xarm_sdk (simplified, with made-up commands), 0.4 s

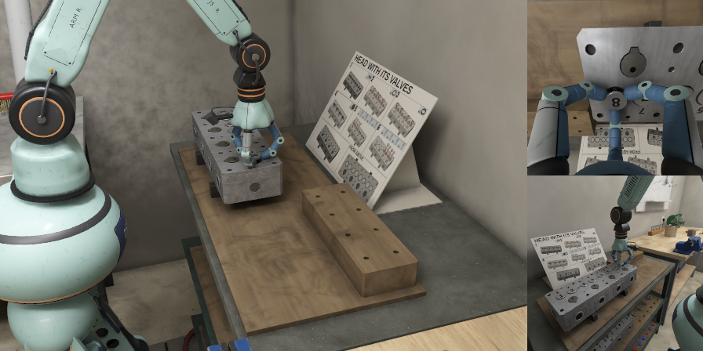R 408 8 125, 0 0 -100, 50 87 0, 27, tips 0 -21 132, 19 11 132, -18 11 132. Base. Camera 147 -1128 681, 21 86 -45, 97 -26 -4
arm.set_servo_cartesian([407.8, 7.8, 124.8, 179.9, -0.4, 150.2])
arm.set_gripper_position(161)
arm.move_thumb(0.0, -20.9, 131.9)
arm.move_index(19.2, 11.1, 132.1)
arm.move_middle(-18.4, 10.9, 131.9)
base.move(0.0, 0.0, 0.0)

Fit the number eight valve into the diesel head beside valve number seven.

arm.set_servo_cartesian([407.8, 7.8, 124.9, 179.9, -0.4, 150.2])
arm.set_gripper_position(212)
arm.move_thumb(0.0, -25.8, 132.0)
arm.move_index(22.1, 13.0, 132.7)
arm.move_middle(-21.8, 12.3, 131.4)
base.move(-0.2, 0.0, 0.0)
